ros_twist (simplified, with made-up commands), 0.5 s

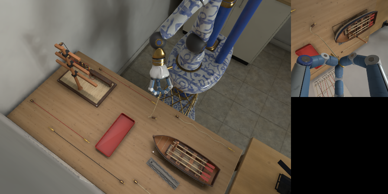R 421 -2 292, 40 41 -82, 63 52 57, 7, tips 0 -12 131, 9 4 131, -11 5 131. Base. Camera 884 164 1152, -42 -22 -88, -55 83 6

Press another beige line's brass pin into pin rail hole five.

twist: {linear: {x: -0.009, y: -0.018, z: 0.002}, angular: {x: 0.00, y: 0.00, z: 0.00}}
gripper: {position: 0.000}
thumb: {thumb_x: 0.000, thumb_y: 0.000, thumb_z: 0.000}
index: {index_x: 0.000, index_y: 0.000, index_z: 0.000}
middle: {middle_x: 0.000, middle_y: 0.000, middle_z: 0.000}
cmd_vel: {linear: {x: 0.000, y: 0.000}, angular: {z: 0.000}}
